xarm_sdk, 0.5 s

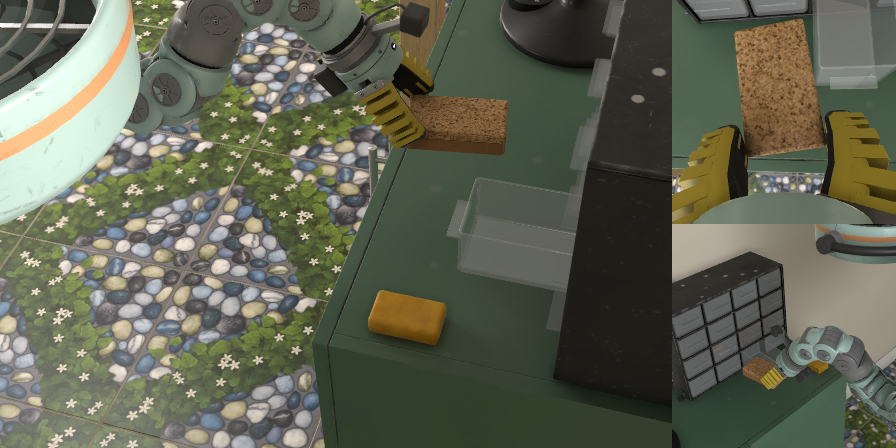R 288 -425 923, 9 -60 -79, -99 -14 -1, 57. Camera -560 -654 1672, 64 25 -73, 31 -95 -6
arm.set_servo_cartesian([288.1, -424.8, 922.9, -179.4, -37.4, -82.5])
arm.set_gripper_position(557)

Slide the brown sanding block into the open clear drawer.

arm.set_servo_cartesian([239.9, -459.9, 956.8, -179.2, -25.6, -87.5])
arm.set_gripper_position(427)
